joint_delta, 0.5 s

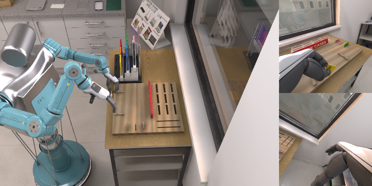R joints 100 9 -46 80 48 -115 49, 538 -73 526, 0 0 -100, 100 0 0, 96, tips 15 -12 123, 21 106 124, 4 106 125. L joints -26 39 21 116 66 -53 15, 349 354 97, 5 -52 -85, -99 -16 5, 0, tips 17 -42 122, 21 -56 123, 4 -55 123. Torso joints 379. Base. Camera 967 -732 1466, -24 62 -75, 94 35 0

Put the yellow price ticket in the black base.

R500499499499500500500500 L348458693392781486181500t501495498i500504498m500503499
